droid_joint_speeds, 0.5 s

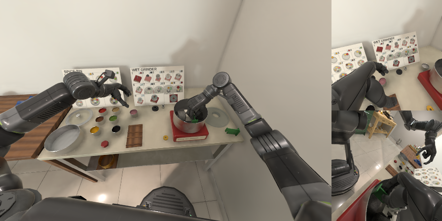R joints 58 22 -43 75 89 -100 -72, 475 -94 197, 0 3 -100, -42 91 3, 0, tips 16 38 124, 23 54 125, 8 50 124, -10 43 56, -22 42 51. L joints 51 69 -45 119 61 -63 72, 476 259 282, 12 -46 -88, -97 -26 0, 72, tips 15 -3 124, 24 -90 125, 7 -90 125, -10 -40 66, -22 -39 59. Torso joints 390. Base. Head 7 47. Camera 72 11 662, 68 8 -73, 12 -99 0

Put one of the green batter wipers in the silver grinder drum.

[-0.02, 0.00, -0.01, -0.02, -0.01, 0.01, 0.00, 1.00, 0.000, 0.000, 0.000, 0.000, 0.000, 0.000, 0.000, 0.000, 0.000, 0.000, 0.000, 0.000, 0.000, 0.000, 0.000, 0.00, 0.00, 0.00, 0.00, 0.00, 0.00, 0.00, 0.25, 0.000, 0.000, 0.000, 0.000, 0.000, 0.000, 0.000, 0.000, 0.000, 0.000, 0.000, 0.000, 0.000, 0.000, 0.000, 0.000, 0.000, 0.000, 0.000, 0.00, 0.00]
